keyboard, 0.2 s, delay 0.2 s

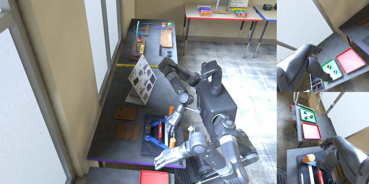R 230 1072 923, 0 100 0, -70 0 -71, 49, tips 14 15 124, 23 78 125, 6 78 125, -10 41 66, -21 39 60. L 151 941 601, 0 100 0, 99 0 -10, 96, tips 15 12 123, 21 -106 124, 4 -106 125, -13 -107 122, -28 -104 102. Base. Camera 1313, 0 63 77, 100 0 0

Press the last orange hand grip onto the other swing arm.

esc
